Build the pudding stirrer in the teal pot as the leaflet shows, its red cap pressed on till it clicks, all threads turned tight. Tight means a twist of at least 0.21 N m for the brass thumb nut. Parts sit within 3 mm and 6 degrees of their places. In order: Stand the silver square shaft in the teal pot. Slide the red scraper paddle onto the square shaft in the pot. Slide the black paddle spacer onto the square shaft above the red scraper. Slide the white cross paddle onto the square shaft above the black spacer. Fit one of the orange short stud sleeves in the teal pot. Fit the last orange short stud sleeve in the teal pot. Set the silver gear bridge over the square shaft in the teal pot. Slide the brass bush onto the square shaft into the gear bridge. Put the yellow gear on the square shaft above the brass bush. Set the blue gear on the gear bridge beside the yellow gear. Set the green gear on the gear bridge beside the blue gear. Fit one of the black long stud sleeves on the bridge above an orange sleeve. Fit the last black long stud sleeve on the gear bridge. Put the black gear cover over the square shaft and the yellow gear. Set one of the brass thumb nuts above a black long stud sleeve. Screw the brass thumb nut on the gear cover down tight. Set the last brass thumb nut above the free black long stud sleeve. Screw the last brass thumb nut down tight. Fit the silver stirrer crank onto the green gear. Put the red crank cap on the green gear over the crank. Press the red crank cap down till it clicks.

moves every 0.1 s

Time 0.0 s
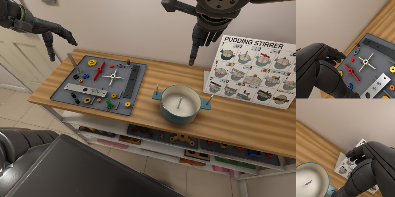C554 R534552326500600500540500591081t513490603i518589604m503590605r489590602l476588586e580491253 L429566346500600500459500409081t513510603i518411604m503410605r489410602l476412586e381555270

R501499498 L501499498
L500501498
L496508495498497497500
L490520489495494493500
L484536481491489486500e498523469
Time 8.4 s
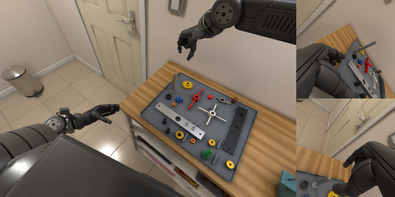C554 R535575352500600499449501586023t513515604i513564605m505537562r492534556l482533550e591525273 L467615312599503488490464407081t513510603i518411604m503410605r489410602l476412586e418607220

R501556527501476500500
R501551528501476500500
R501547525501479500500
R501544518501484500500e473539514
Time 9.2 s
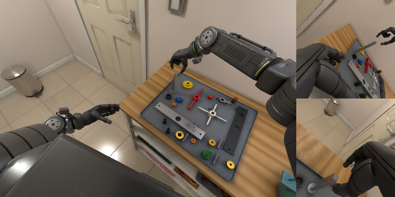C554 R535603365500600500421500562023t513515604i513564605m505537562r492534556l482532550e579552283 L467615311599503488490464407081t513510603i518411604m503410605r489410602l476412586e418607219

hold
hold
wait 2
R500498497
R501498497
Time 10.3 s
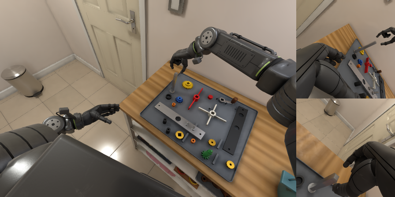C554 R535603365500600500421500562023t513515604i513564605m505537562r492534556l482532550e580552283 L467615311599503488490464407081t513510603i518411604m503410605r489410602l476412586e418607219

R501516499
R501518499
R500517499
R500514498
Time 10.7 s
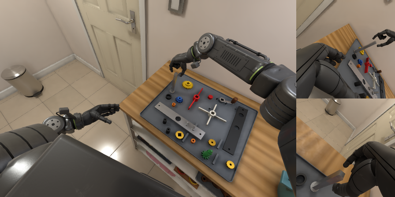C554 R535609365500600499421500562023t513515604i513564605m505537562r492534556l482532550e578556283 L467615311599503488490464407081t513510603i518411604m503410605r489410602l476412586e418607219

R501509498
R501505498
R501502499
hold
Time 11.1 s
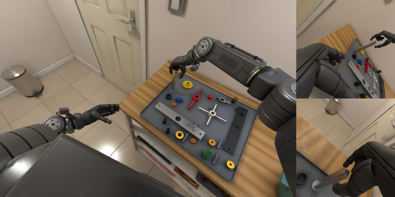C554 R535612365500600499421500562023t513515604i513564605m505537562r492534556l482532550e578557283 L467615311599503488490464407081t513510603i518411604m503410605r489410602l476412586e418607219

hold
Rt500503500i500497500
Rt500505500i500495500
Rt500505500
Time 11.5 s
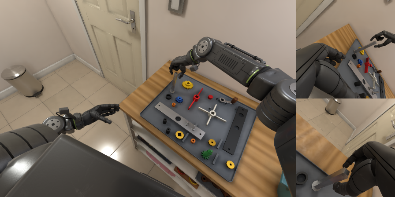C554 R535612365500600499421501562018t513518605i513560605m505537562r492534556l482532550e578558283 L467615311599503488490464407081t513510603i518411604m503410605r489410602l476412586e418607219

Rt500504500i500495500
Rt500504500i500495500
Rt500504500i500495500
Rt500504500i500495500
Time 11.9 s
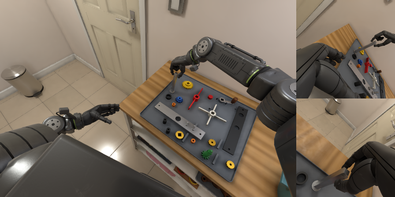C554 R535612365500600499421501562011t513523605i513554605m505537562r492534556l482532550e578558283 L467615311599503488490464407081t513510603i518411604m503410605r489410602l476412586e418607219

Rt500504500i500495500
Rt500504500i500495500
Rt500505500i501495500
Rt500505500i501494500
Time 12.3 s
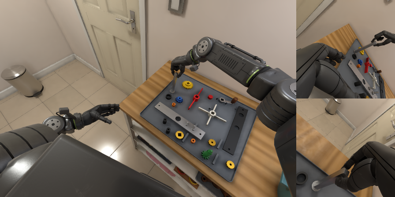C554 R535612365500600499421501562005t513526605i513550606m505537562r492534556l482532550e578557283 L467615311599503488490464407081t513510603i518411604m503410605r489410602l476412586e418607219

Rt500504498i501495498r500500499
Rt501510496i502489495m500500498r500500498l500501498
Rt502516494i503484493m500500497r500500497l501500498
Rt502517494i502485494l501500498
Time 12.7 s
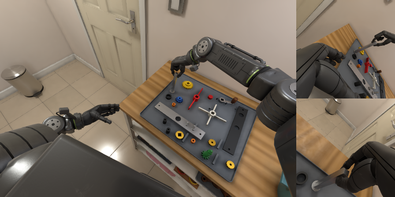C554 R535612365500600499421501562003t513527604i515548605m505537560r492534554l482533548e578558283 L467615311599503488490464407081t513510603i518411604m503410605r489410602l476412586e418607219

R500499498m500500497r500500498l501500498
R500497498r500500498l501500498
R500486498m500500497r500500498l500500498
R501472498r500500498l500500498
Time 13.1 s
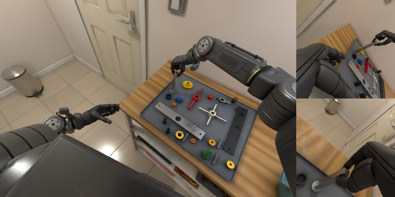C554 R535610365500600499421500562003t513527604i513548605m506537557r492534551l482533546e578557283 L467615311599503488490464407081t513510603i518411604m503410605r489410602l476412586e418607219

R500457494500503500500e511471498
R499447490500506500500m500500498r500500498l500501498
R498448482500512500500
R497454476500517500500
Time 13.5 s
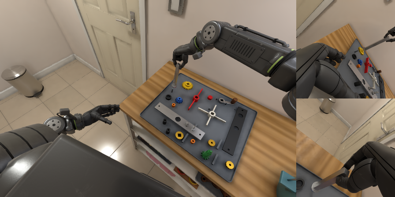C554 R535594362500600499427501569003t513527604i513549605m506537555r492533549l482534544e584547281 L467616311599503488490464407081t513510603i518411604m503410605r489410602l476412586e418607219

R497462473500521500500m500500498r500501498l500501499
R497465473500523500500e515451482
R497467474500524501500
R497467475500524501500
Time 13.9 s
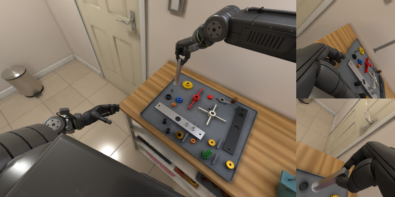C554 R534580352500600500452500588003t513527604i513549605m506537553r492534548l482535543e591526273 L467615312599503488490464407081t513510603i518411604m503410605r489410602l476412586e418607219

R497468476499524501500m500501499r500501499
R497470477499524500500
R497474477499524500500
R497478478500523500500
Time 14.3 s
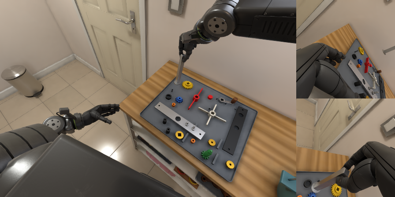C554 R532571345500600500478500598004t513527604i513549605m506538553r492535547l482535543e589513268 L467615312599503488490464407081t513510603i518411604m503410605r489410602l476412586e418607220

R497484478500523500500e487469487
R497490478500523500500
R497495478500524500500
R497497479500524500500
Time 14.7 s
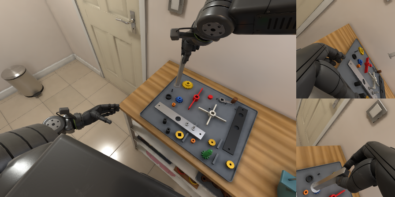C554 R532569338500600500503500600004t513527604i513549605m506538553r492535547l482535543e585505265 L467615312599503488490464407081t513510603i518411604m503410605r489410602l476412586e418607220

R497498480500524500500
R498499480500523500500
R498499480500523500500
R498499480500522500500e480485497
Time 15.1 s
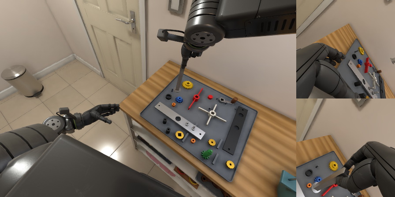C554 R531568332499600500530500595004t513527604i513549605m506538553r492535547l482535543e580500263 L467615312599503488490464407081t513510603i518411604m503410605r489410602l476412586e418607220

R499499486500516499500
hold
R500499497
hold
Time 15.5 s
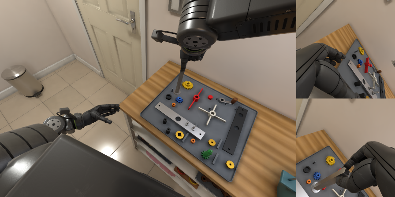C554 R530569330500600500540500591004t513527604i513549605m506538553r492535547l482535543e576497263 L467615312599503488490464407081t513510603i518411604m503410605r489410602l476412586e418607220

hold
hold
B499495498
B497487495
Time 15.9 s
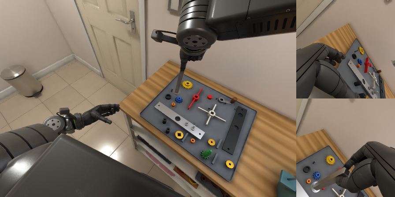C554 R531569329501600500540500592004t513527604i513549605m506538553r492535547l482535543e576497262 L467615311599503488490464407081t513510603i518411604m503410605r489410602l476412586e419607219

R502499497500500501500 B495478492
B493469489
R504499496t503515495r499501500 B490460486
B488453483
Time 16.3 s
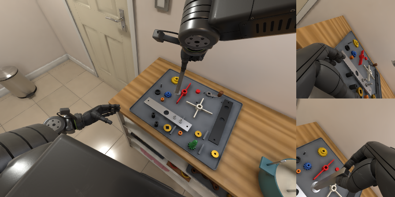C554 R531569329500600500540500591004t513527604i513549605m506538553r491536547l482535543e575497264 L467615311599503488490464407081t513510603i518411604m503410605r489410602l476412586e417607220

B487447481
B486441478
B484436477
B483433475
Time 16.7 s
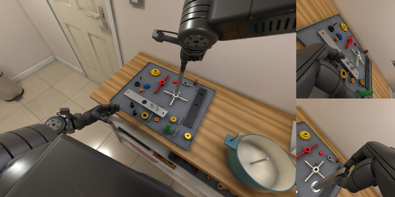C554 R531569329500600500540500591004t514527604i513549605m506538553r491536547l482535543e573497265 L467615311599503488490464407081t513510603i518411604m503410605r489410602l476412586e416607220

B482431475
B482431474
B483431475
B483433476
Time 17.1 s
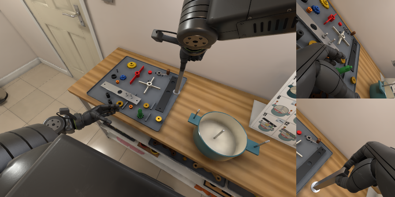C554 R530569330500600500540500592004t514527604i513549605m506538553r491536547l482535543e573497266 L467615312599503488490464407081t513510603i518411604m503410605r489410602l476412586e415607221

B484436477
B485441478
B487446480
B488452482
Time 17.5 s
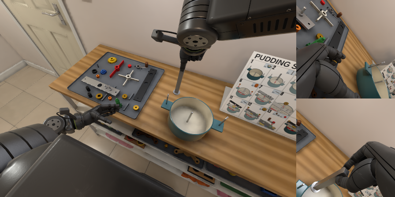C554 R530569330500600500540500592004t514527604i513549605m506538553r491536547l482535543e573497265 L466615312599503488490464407081t513510603i518411604m503410605r489410602l476412586e415607221

B490459485
B492467488
B494476492
B497486495
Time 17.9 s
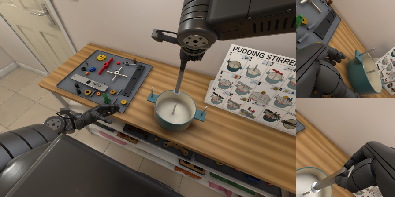C554 R530569330499600500540500592004t514527604i513549605m506538553r491536547l482535543e574497264 L466615312599504488490464407081t513510603i518411604m503410605r489410602l476412586e416607221

hold
hold
hold
hold
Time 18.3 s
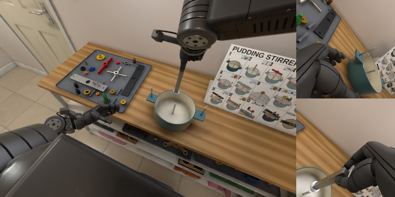C554 R530569330500600500540500592004t514527604i513549605m506538553r491536547l482535543e577497262 L467615312599503488490464407081t513510603i518411604m503410605r489410602l476412586e419607219

hold
R503500497
R504508496
R505518495501499500500t501515495e508510506
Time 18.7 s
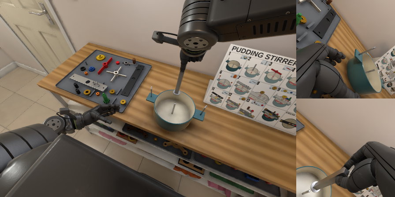C554 R531570329500600500540500592004t514527604i513549605m506538553r491536547l482535543e576498263 L467615312599503488490464407081t513510603i518411604m503410605r489410602l476412586e418607220

R506531495e512519512
R506541495502499500500e510523516
R505542495e509526517
R504535495e509526515
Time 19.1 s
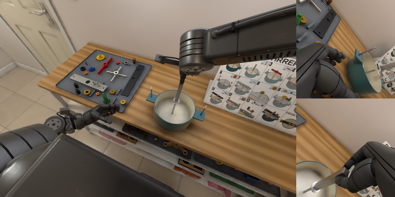C554 R533585328500600502539499592004t514527604i513549605m506538553r491536547l482535543e581507269 L467615312599503488490464407081t513510603i518411604m503410605r489410602l476412586e418607220

R502521496e508520510
hold
hold
hold
hold
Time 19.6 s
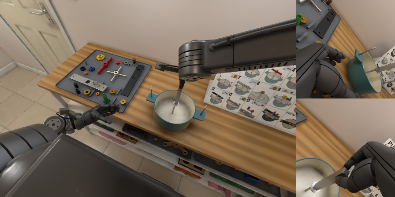C554 R533587328500600502539498592004t514527604i513549605m506538553r491536547l482535543e582509270 L467615312599503488490464407081t513510603i518411604m503410605r489410602l476412586e418607220

R500499500501501499500
R499499501
R498499501502501499500
hold
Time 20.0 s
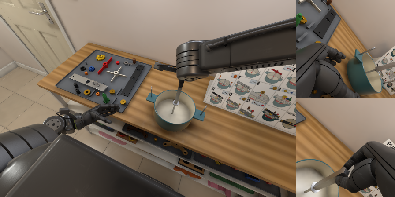C554 R532587328501600503540497591004t514527604i513549605m506538553r491536547l482535543e581509270 L467615312599503488490464407081t513510603i518411604m503410605r489410602l476412586e418607220

hold
hold
R502500498499501500500
R502502498499501501500
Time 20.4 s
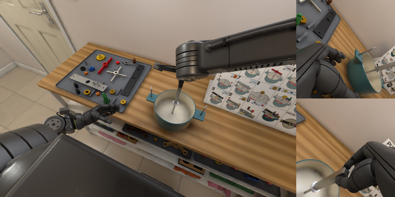C554 R532588328501600503541497591004t514527604i513549605m506538553r491536547l482535543e580509271 L467615312599503488490464407081t513510603i518411604m503410605r489410602l476412586e418607220

R501503498
R501503498
R501504499
R500505499
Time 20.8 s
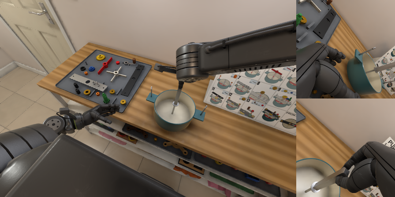C554 R533589328500600503541498591004t514527604i513549605m506538553r491536547l482535543e581510271 L467615312599503488490464407081t513510603i518411604m503410605r489410602l476412586e418607220

hold
hold
R501500498
hold
R501499498
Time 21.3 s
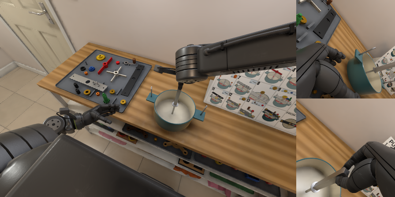C554 R532590328500600503541498591004t514527604i513549605m506538553r491536547l482535543e581511271 L467615312599503488490464407081t513510603i518411604m503410605r489410602l476412586e418607220

R501500499
R500505499
R500511498
R500520498
